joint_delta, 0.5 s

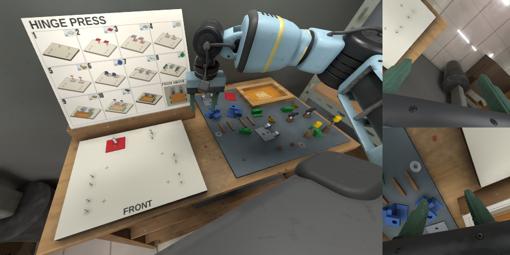R joints 130 45 -94 99 -83 91 -107, 529 -231 98, 0 1 -100, 33 94 1, 60. L joints 153 63 -93 116 -63 107 -98, 399 308 241, -1 0 -100, -42 91 0, 110. Torso joints 370. Base. Head -25 48. Camera 199 -33 419, 61 -28 -74, -42 -91 0

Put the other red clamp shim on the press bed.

R506566479330489513308500 L501499500500500501500500
